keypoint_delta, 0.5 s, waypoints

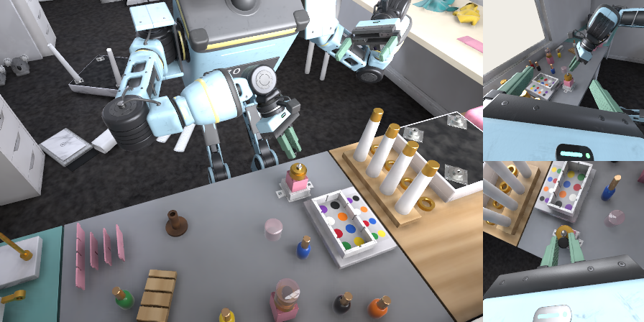R 129 580 547, 46 82 -35, -61 0 -80, 20. L 305 412 730, -58 27 -77, -69 34 64, 110. Base. Camera 737, -1 75 66, 100 2 0

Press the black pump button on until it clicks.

R519511486494499490508499509 L500500500 B500500500
